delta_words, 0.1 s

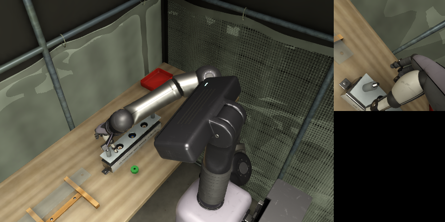R -227 834 669, 0 100 0, -78 0 62, 61, tips 13 -10 103, 13 89 104, 5 37 64, -8 34 55. Base. Camera 977, -1 71 71, 100 1 0

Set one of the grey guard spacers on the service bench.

R down 4 close 11t500512501i500492501m500500499r500500500 B500500500
